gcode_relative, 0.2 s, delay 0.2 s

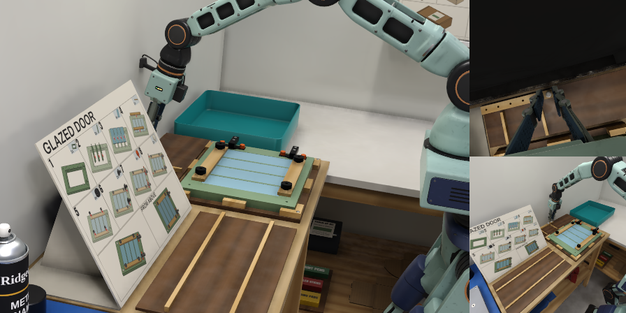R 741 -65 900, 28 0 -96, 0 -100 0, 23. Base. Camera 198 1592 1534, 18 -92 -35, -97 -22 9

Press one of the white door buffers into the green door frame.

G91 G1 X0.0 Y0.0 Z-7.5
